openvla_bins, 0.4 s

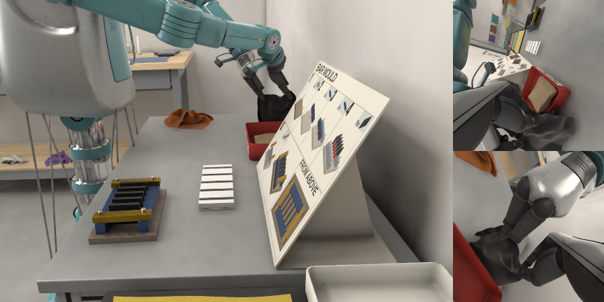R 192 -176 1222, 53 80 29, -1 -34 94, 0, tips 15 36 124, 17 50 125, 7 45 63. L 109 -172 1223, 52 80 30, -1 -34 94, 0, tips 14 -38 125, 17 -53 126, 6 -45 63. Base. Camera 383, -3 -94 -34

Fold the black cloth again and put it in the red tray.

129 146 100 125 131 128 0 128 128 128 128 128 128 128 128 128 128 147 100 125 131 128 0 128 128 128 128 128 128 128 128 128 128 128 128
